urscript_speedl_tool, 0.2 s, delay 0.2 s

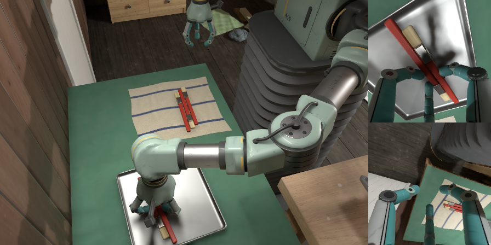R 55 626 939, 0 100 -5, 9 -5 -99, 48, tips 0 -32 146, 28 16 147, -28 16 147. L -65 735 337, 0 100 0, -91 0 -42, 28, tips 0 28 133, 14 -11 132, -16 -11 131. Base. Camera 753, 0 76 65, 100 0 0

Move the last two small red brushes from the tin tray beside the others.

speedl(in_tool([0.000, 0.000, 0.000, 0.00, 0.00, 0.00]), a=5) # right
rq_move(168) # right
set_thumb([0.000, 0.000, 0.000]) # right
set_index([0.000, 0.000, 0.000]) # right
set_middle([0.000, 0.000, 0.000]) # right
speedl(in_tool([-0.002, 0.002, -0.048, 0.00, 0.00, 0.00]), a=5) # left
rq_move(232) # left
set_thumb([0.000, 0.000, 0.000]) # left
set_index([0.000, 0.000, 0.000]) # left
set_middle([0.000, 0.000, 0.000]) # left
set_base([0.000, 0.000, 0.00])
